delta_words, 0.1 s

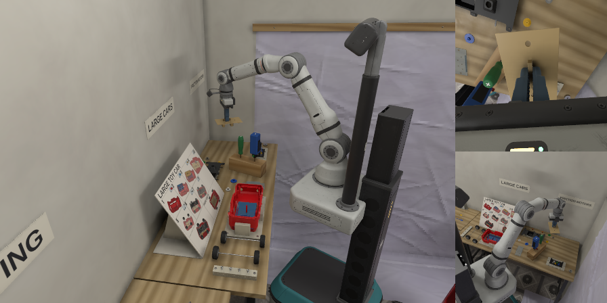R -17 604 1587, 1 100 0, -23 0 97, 5. Camera 867, -1 45 89, 100 2 0

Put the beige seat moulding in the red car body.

R left 6 up 21 near 52 ccw 7 close 3
